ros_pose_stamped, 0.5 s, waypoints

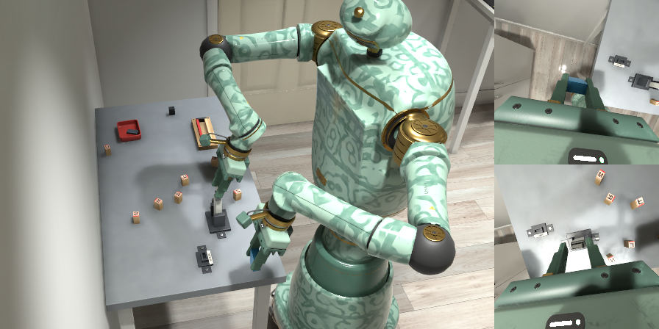R 447 -22 134, 35 -4 -93, -12 -99 0, 35. L 456 279 190, 33 -4 -94, -11 -99 1, 31. Base. Camera 787 1063 1205, -27 -70 -65, -94 33 3
right_pose: {position: {x: 0.4465, y: -0.0224, z: 0.1339}, orientation: {x: 0.982, y: -0.059, z: 0.181, w: 0.009}}
right_gripper: {position: 0.0354}
left_pose: {position: {x: 0.4558, y: 0.2786, z: 0.1900}, orientation: {x: 0.984, y: -0.055, z: 0.168, w: 0.013}}
left_gripper: {position: 0.0306}
base: {forward: 0.0000, left: 0.0000, turn_left: 0.000}

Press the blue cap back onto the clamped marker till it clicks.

right_pose: {position: {x: 0.4433, y: -0.0220, z: 0.1425}, orientation: {x: 0.982, y: -0.059, z: 0.180, w: 0.010}}
right_gripper: {position: 0.0397}
left_pose: {position: {x: 0.4557, y: 0.2708, z: 0.1893}, orientation: {x: 0.984, y: -0.055, z: 0.168, w: 0.013}}
left_gripper: {position: 0.0014}
base: {forward: -0.0001, left: -0.0002, turn_left: 0.000}
